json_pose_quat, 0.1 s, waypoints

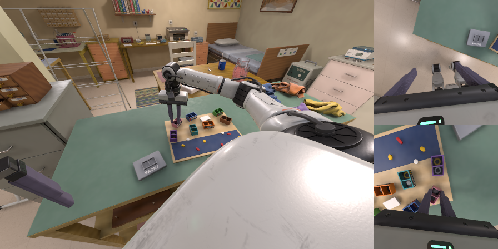R 505 -397 52, 0 0 -100, 83 56 0, 26. L 350 106 225, 0 0 -100, 0 -100 0, 128. Base. Head -48 43. Camera 125 -62 496, 48 -54 -68, -75 -66 0
{"right": {"position": [0.505, -0.397, 0.052], "rotation": [0.000, -0.468, -0.884, 0.000], "gripper": 0.026}, "left": {"position": [0.350, 0.106, 0.225], "rotation": [0.000, 1.000, 0.000, 0.000], "gripper": 0.128}, "base": [0.000, 0.000, 0.000], "head": [-0.844, 0.754]}

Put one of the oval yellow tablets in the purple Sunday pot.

{"right": {"position": [0.494, -0.393, 0.057], "rotation": [0.000, -0.468, -0.884, -0.001]}, "head": [-0.843, 0.754]}
